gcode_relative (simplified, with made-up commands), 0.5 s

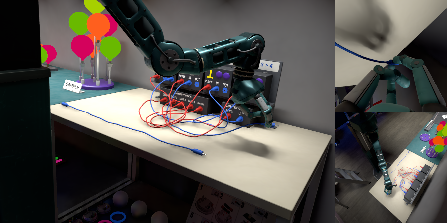R 493 -363 97, 18 -57 -80, 25 -76 60, 21, tips 0 30 107, 12 7 150, -11 6 150. Base. Camera -373 -567 367, 80 52 -29, 56 -82 8

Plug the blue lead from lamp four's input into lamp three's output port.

G91 G1 X24.8 Y26.5 Z17.0 A-4.8 B-0.7 C18.8 S20.7
